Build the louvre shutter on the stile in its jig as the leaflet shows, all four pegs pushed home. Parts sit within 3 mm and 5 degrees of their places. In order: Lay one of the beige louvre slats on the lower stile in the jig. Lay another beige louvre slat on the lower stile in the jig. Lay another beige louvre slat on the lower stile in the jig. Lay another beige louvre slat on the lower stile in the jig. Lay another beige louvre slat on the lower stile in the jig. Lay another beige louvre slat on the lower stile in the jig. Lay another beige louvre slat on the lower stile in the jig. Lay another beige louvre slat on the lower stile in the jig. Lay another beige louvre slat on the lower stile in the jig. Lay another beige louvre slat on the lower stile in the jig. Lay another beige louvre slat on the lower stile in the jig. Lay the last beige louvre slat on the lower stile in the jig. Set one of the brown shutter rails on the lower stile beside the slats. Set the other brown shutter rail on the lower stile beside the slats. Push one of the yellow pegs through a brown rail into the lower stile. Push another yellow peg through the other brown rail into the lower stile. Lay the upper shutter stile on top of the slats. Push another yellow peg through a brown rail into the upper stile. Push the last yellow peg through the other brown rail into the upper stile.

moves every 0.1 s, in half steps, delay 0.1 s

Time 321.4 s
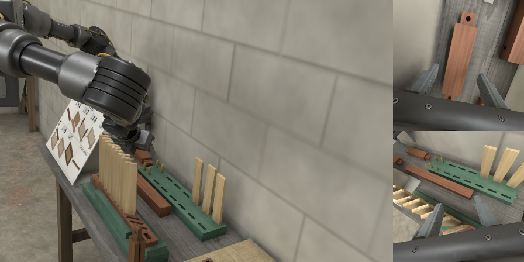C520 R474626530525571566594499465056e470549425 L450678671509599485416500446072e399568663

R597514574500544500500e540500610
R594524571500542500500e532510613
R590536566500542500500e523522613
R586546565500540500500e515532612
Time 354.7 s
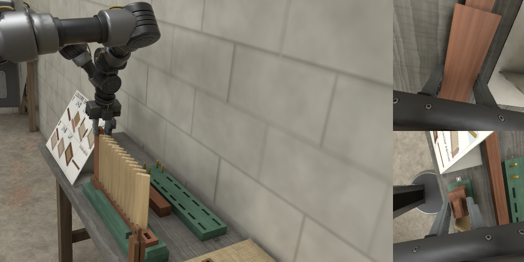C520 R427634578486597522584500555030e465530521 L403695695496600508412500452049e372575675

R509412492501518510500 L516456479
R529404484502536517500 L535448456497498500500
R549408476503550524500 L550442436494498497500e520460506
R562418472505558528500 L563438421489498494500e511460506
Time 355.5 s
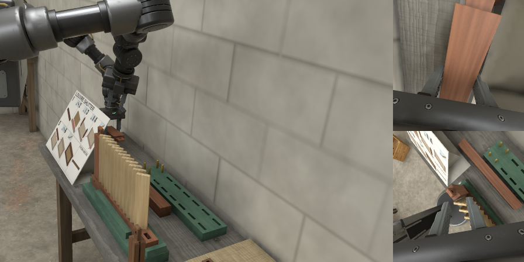C520 R442604571478590536597522505030e475516491 L419675675503600498414502449049e373561679

R587470484502562528500e515514420 L566442410475494482500
R594486489503560527500e512524437 L569442410474494481500
R599504497503560527500e511534451 L568442409471494481500
R594530513503560527500 L567442407471494481500
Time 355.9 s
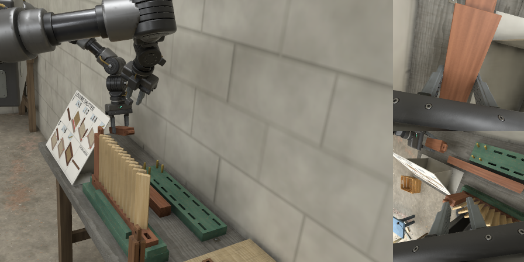C520 R459597568478585547585540467030e478519475 L432663658516597482416503445049e373558680

R583548524502554526500 L564444407472494479500
R560546526501540518500 L564446407472494479500
R539532521501526510500 L564446404471494481500
R517514512 L562446403471492481500
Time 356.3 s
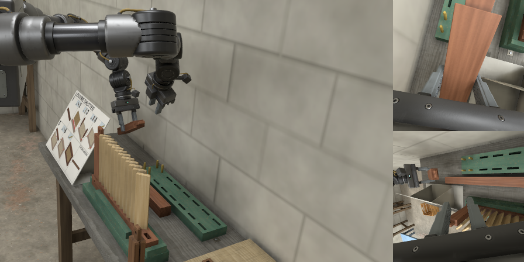C520 R476605571482581556559554440030e480530473 L445652639529589465419503441049e373559679

L560448400474492481500
L557452400475494482500
R499500499500500500500 L556454396475494482500e526522484
L551462394476494484500e530526480
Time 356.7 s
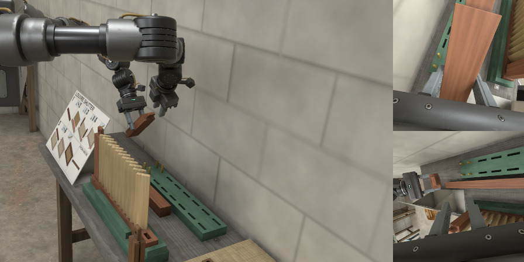C520 R478606573484581557556555438030e480532474 L458642620542577451422502437049e377562677

L544468392479494484500e535530476
L532484391483496488500
L519496397489498491500
R499498499 L510500420493498496500
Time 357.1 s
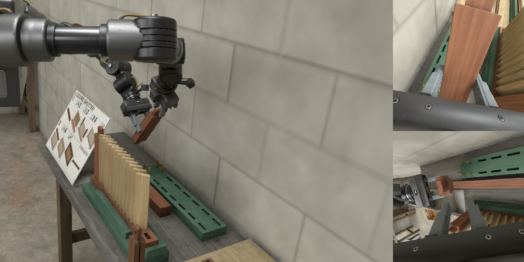C520 R478607573484581557555555438030e480532474 L467636599551565443425500434049e384568672

L507498446
L505496476499500499500
L502498493
hold
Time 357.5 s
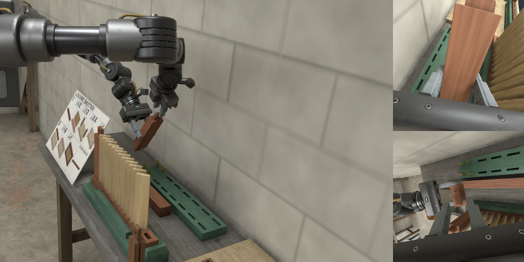C520 R478607573484581557556555438030e480532474 L468637587552562441425500433049e389573668

hold
hold
R498506504
R498514510
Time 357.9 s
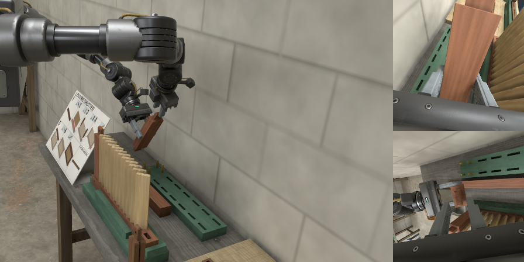C520 R478607573484581557556555438030e480532474 L469637587552562441425500434049e389573668

R497524520
R496530523
R495528521499500501500
R497520514499500501470
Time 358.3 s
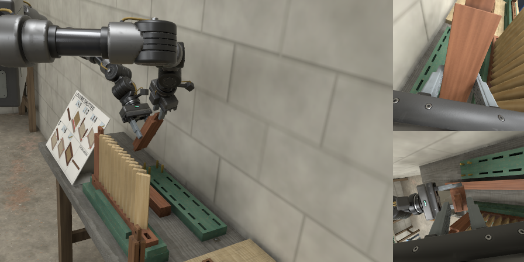C520 R478611576484581557556555438030e480535477 L469637587552562441425500434049e389573668

R497510508
hold
hold
hold
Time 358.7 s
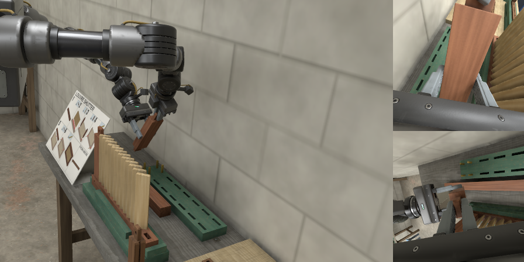C520 R477614578483581556555555437012e480537480 L469637587552562441425500434050e389573668

hold
L500500500500500500523
hold
hold
R500498500
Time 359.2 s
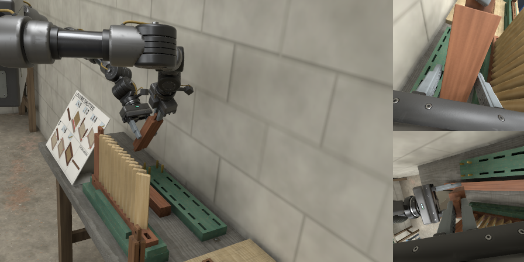C520 R477614578483581556555555437012e480537480 L469637587552562441425500434066e389573668

hold
hold
R500498497 L497498500
R510492488 L491490508
R519488471499500499500 L482478519
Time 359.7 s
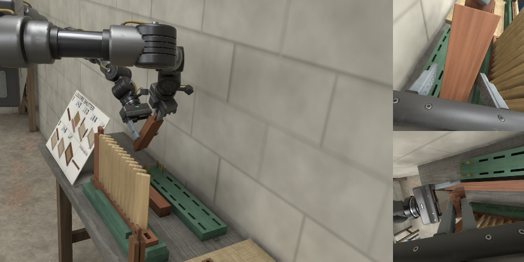C520 R477614578484581556555555437012e480537480 L468636587552562441425500434072e389572668

R534484440493492490500 L475470529
R540486411488480481500e499448455 L472472532
R542490390481468471500 L486496529503500503500
R536496381478462465500 L505528526508500509500
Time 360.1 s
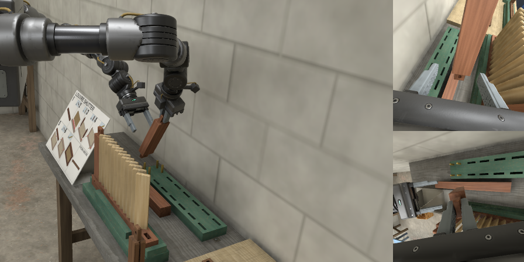C520 R484611565486586550565545439012e480531474 L464631593552562441425500433072e384569672

R533500378479458463500 L523570528521500519500
R532502376483454461500 L534598534532500528460
R528502375487450463500 L536612538539498535460
R522502375491448467500e481466416 L527614543543498540460
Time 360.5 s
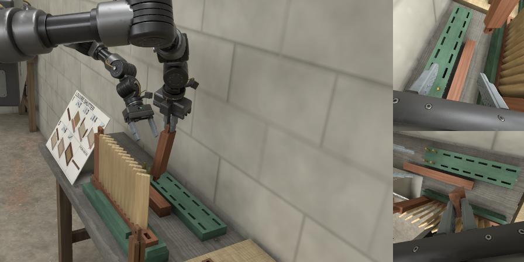C520 R491611541498594535589517458012e479520463 L469646599542577452425500434072e391569668

R517500377495446472500e480490403 L513610546543498537460
R508500380497444476500e476506393 L501602545539498532500
R501500384498444483500e474524390 L496580534529496525500
R496500385498442489500e468522396 L497556520519498515500
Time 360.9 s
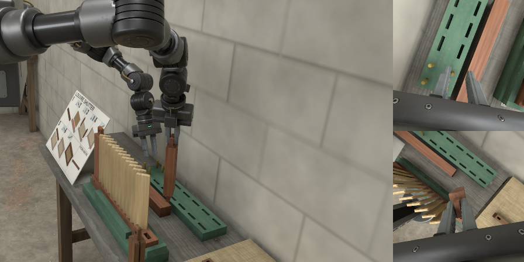C520 R494612517504595532600498494012e475518444 L471667607522594475426499432028e408570654

R491502385496444493500e465518407 L497528508510500507500
R481506389496446496500e464520418 L497512503
R470514410494454500500e472522438
R464524438494462503500e484516466
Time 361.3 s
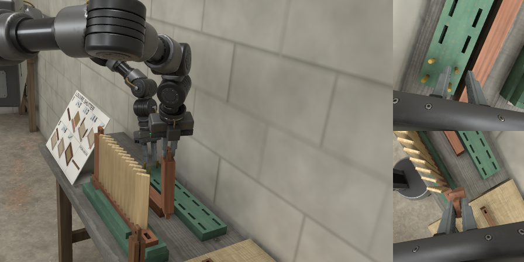C520 R491613495497595530595494531012e468522425 L471673609517597481427500432028e413572647

R460542478491466505500e507520504
R460554507491470505500e522534529
R468552522493478504500e524536532
R480538522497488503500
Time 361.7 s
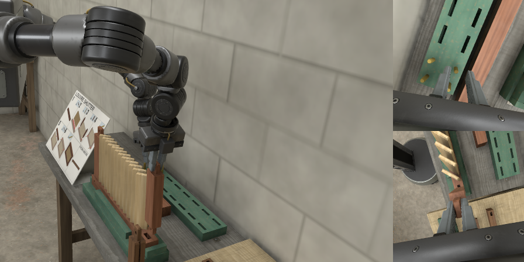C520 R484622490488596523586499551012e468526423 L471673609518597481427500432028e413573647

R490518512
R494506503500498500500
hold
hold
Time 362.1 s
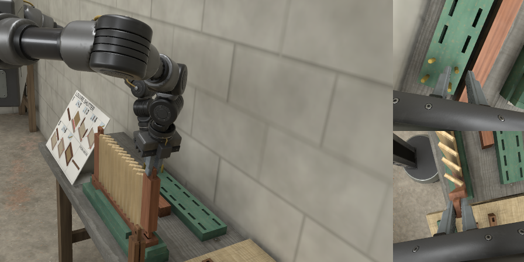C520 R482625493486597522584500555012e470530426 L471673609518597481427500432028e413573647

hold
hold
hold
R499496501
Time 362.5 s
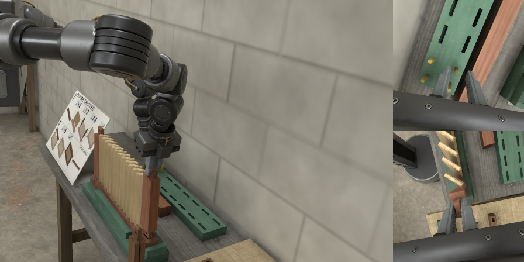C520 R482625493486597522584500555012e470530426 L471673609518597481427500432028e413573647

hold
hold
hold
R498500504
R496504507
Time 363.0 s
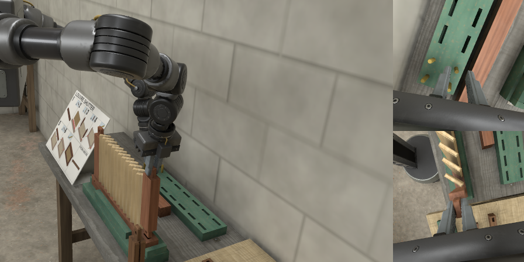C520 R482625493486597522584500555012e470530427 L471673609518597481427500432028e413573647

R496508507
R497512503
R500514500
R501512499
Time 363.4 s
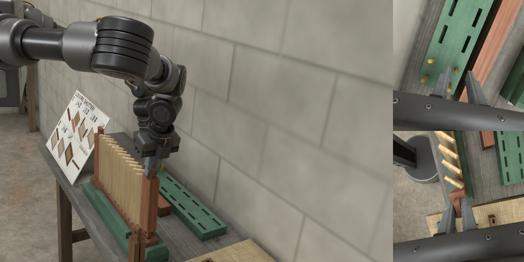C520 R481627494486597522584500555012e471531428 L471673609518597481427500432028e413573647

R500508500
hold
hold
hold
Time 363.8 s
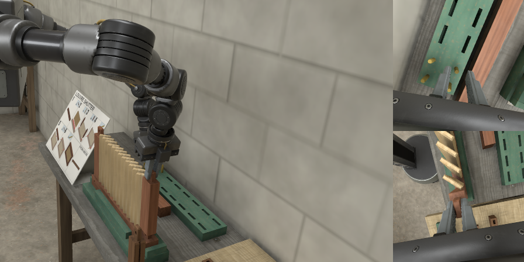C520 R481629494486597522584500555012e471532428 L471673609518597481427500432028e413573647

hold
R500510500
R500522500
R499530499
R500526500
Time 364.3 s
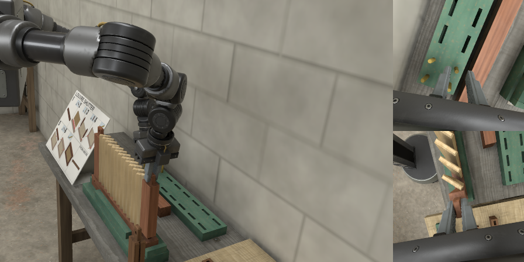C520 R481632494486597522584500555012e471533428 L471673609518597481427500432028e413573647

R500516500
R500506500
R499506499
hold
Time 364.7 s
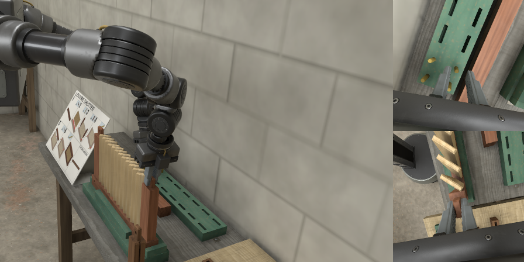C520 R481634494486597522584500555012e472535429 L471673609518596481427500432028e413573647

hold
R500508497499502501518 L500510500
L500520500
R500504500500500500500 L499536501501498499500
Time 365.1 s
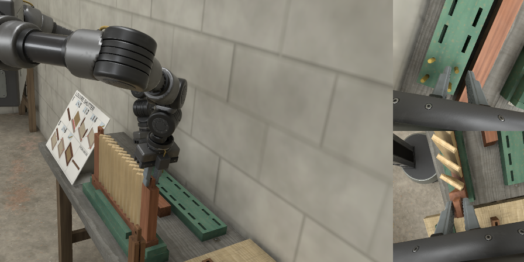C520 R481635494486597521584501554024e472535429 L471674609518597481427500432028e413573647

L501544501
L499542501
L499530501501500501471
L499514501
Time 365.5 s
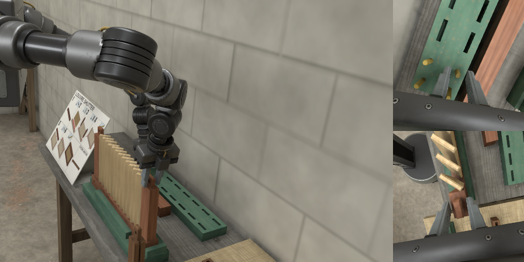C520 R481635494486597521584500554030e472536429 L471682609518597481427500431028e412578644

hold
hold
hold
hold
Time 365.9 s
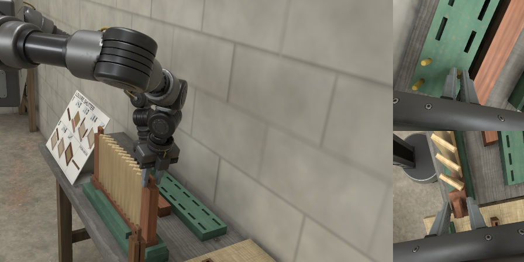C520 R481635494486597522584500554030e472536429 L471683609517597482427500432008e413579643

R500498500 L500498500
R500486500 L500486500
R500468500 L500470500
R499452501 L500452500499500499500
R496446507503502500500 L499438496494500500500
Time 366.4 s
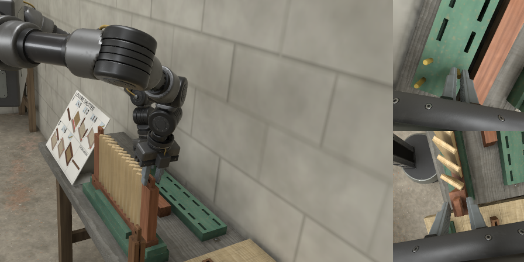C520 R482632494486597522584500554030e472534429 L471680609518597482427500431008e413577644

R489454529510508502500 L495422480479496501500
R483470555520514506500e496496493 L491408459463494502500
R475480587532522511500 L488400435448492503500
R470482608544530511500 L487398416436492505500
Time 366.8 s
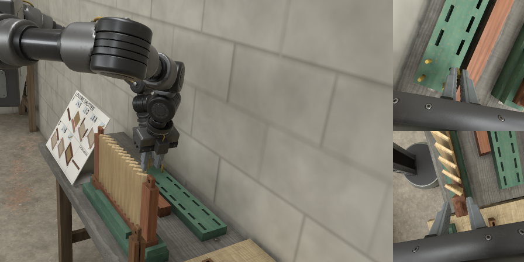C520 R480623499486595528586498550030e470531427 L470666605518594471429492430008e410571652

R467486619551534513500 L487398405430492508500
R468488618555536514500 L490400402430490508500e467518523
R471492618556536516500 L494398404430490508500
R472496617555538514500 L500396407429492509500
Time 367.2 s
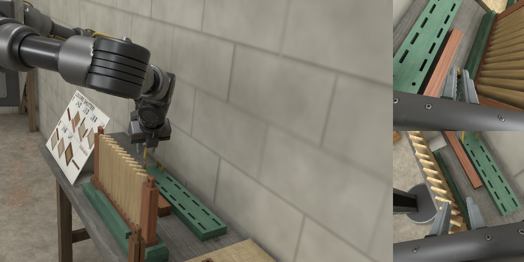C520 R474620521488580559595493529030e470541424 L468646588518574435434460436008e402571659

R475502617552536514500e499594520 L504394411430494508500
R477506610546532511500 L507400420439496508500
R482504583535524508500 L505420441455498504500
R487502556522516506500 L503444459470498503500
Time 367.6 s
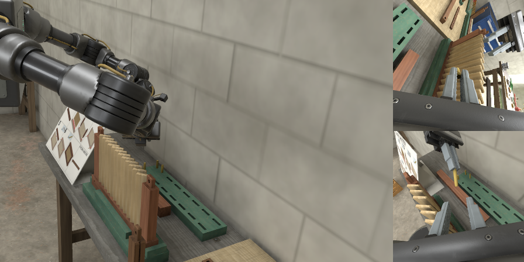C520 R469620544498555584600497505030e470558427 L468626571518540410440433457008e398579659

R495500527513508502500 L501470477
R497500508 L499488490494500500500
hold
hold
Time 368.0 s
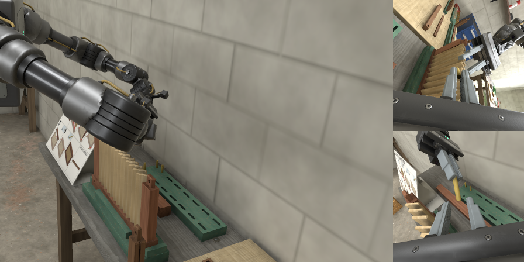C520 R467621551503546589600499497030e469566430 L468618566518529406441427466008e398582657

hold
R501506513
R501512524
R500516533
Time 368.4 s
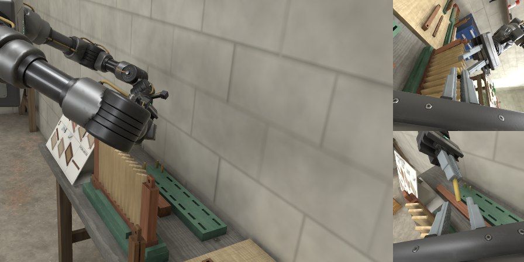C520 R467621552503546589600499497030e469566431 L468618566518528406441427467008e398582657

R502516531500500500470
R501510521
hold
hold
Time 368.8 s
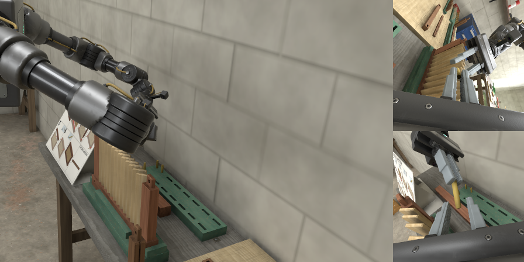C520 R467624558503546589600499497026e471569437 L468618566518528406441427467008e398582657

hold
hold
L500500500500500500520
hold
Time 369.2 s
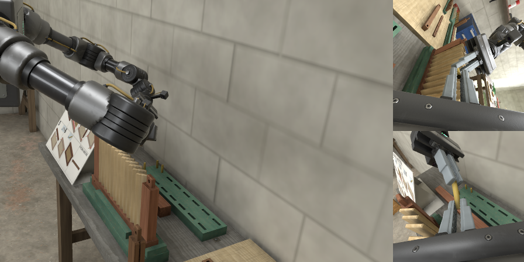C520 R467624557503545589600499497008e471569437 L468618565518528406441427466008e398582657

hold
hold
R499500499 L500498503
R498504489 L501494513
